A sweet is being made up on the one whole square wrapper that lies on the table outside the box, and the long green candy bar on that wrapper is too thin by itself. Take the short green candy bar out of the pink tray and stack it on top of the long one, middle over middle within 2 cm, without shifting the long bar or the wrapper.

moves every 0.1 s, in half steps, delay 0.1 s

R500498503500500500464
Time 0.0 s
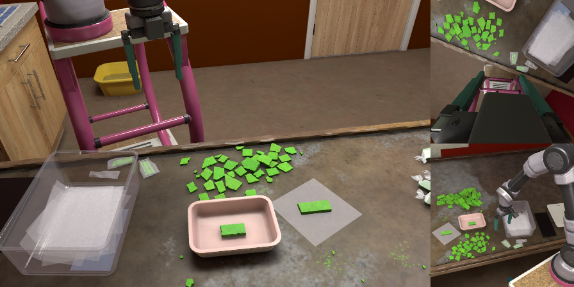C537 R467589420500600500408500460080e434445463

R505502494500492500500
R513508481500478500500
R526520461500468500500
R539528444500464500500
R548536430500462500500
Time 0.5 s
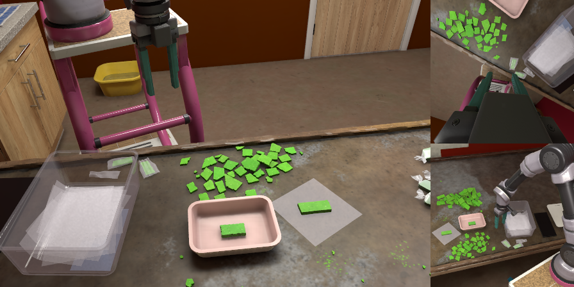C537 R472593413500600501418500443044e437450455

R552538425499460498500
R552540425499460498500
R552542425499460498500
R552544422498460501500
R552544425498460501500
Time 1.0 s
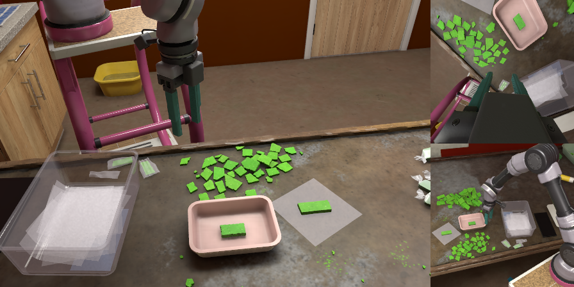C537 R485604393500600501444500417044e444465437

R552546425499460498500
R550548426499460498500
R548552427499460498500
R548554430499460498500
R540556436499462498500
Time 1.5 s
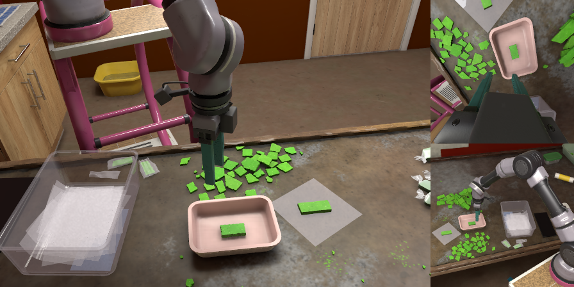C537 R498618373500600501477501403044e449486422

R535556450497462500500
R525550467497462500500
R514536482499464498500
R505520494499474498500
hold
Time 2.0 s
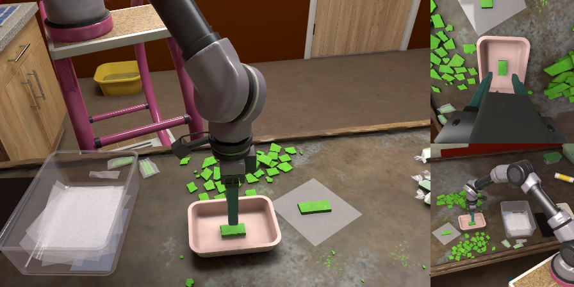C537 R503630365500600500508500400044e451501415

R501498502
hold
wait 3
R500494503
hold
hold
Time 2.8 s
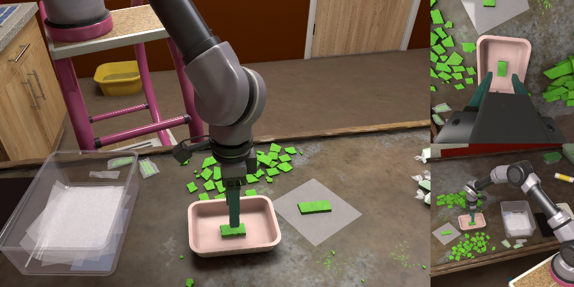C537 R503630365500600500509500400044e451501415

hold
R500510503
R498526504
R497542502
R498548501500502500500
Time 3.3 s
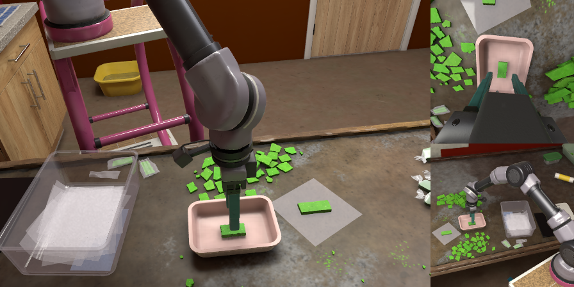C537 R503636365500600500509500400044e452504414

R498542501
R500528503
R501512502
R501508502
hold
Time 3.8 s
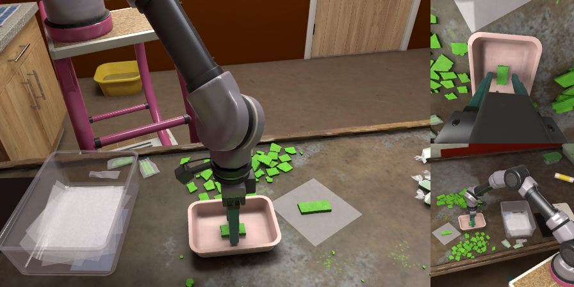C537 R503642365500600500508500400044e453509412

hold
hold
R500496503500500500479
hold
hold
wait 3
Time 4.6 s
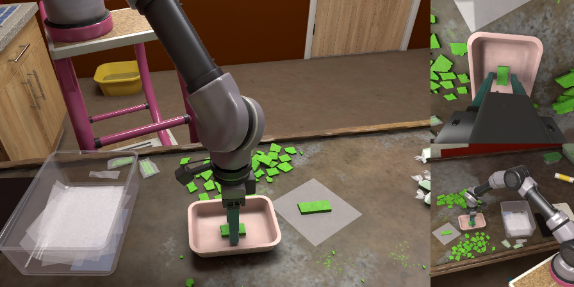C537 R503642365500600500508500400026e453510412

R500498500500500500495
hold
hold
hold
R500484503
R500466503
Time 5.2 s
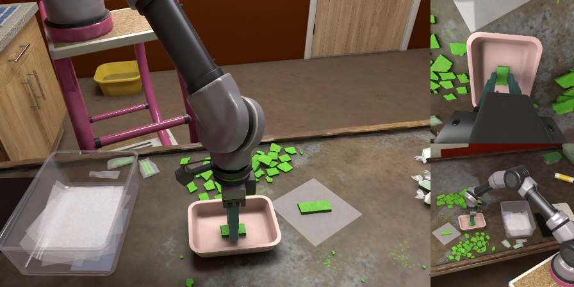C537 R503642365500600500508500400026e453509412

R504444505
R513432508
R545434517
R579448529
R603470539500498500500
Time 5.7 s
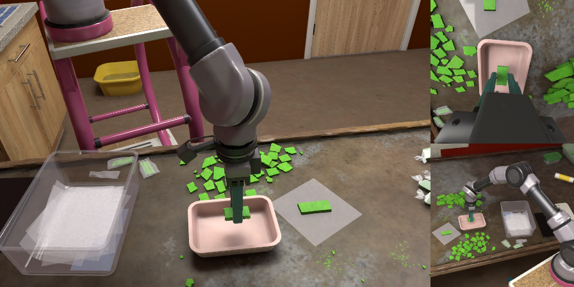C537 R512627368500600500508500400026e456501417

R608488540
R607508541500498500500
R603518539
R589530534
R572536527
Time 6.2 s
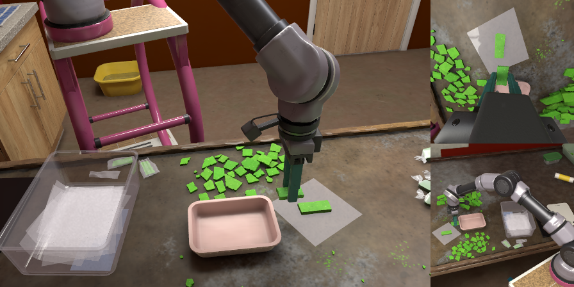C537 R536629376500600501509501400026e472514425

R547532517499498498500
R527522510
R511510505
hold
hold
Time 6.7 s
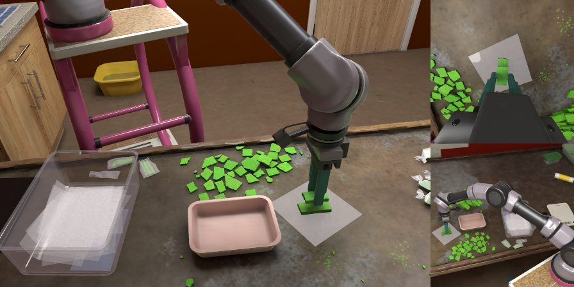C537 R546635379500600500510500401026e477522427

hold
hold
R498498501
hold
R497498500
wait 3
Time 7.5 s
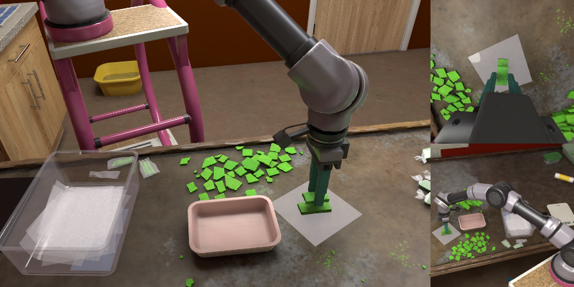C537 R546636379500600500510500401026e477522427

R500510503
R500522503
R500524503
R500514500
R498508501
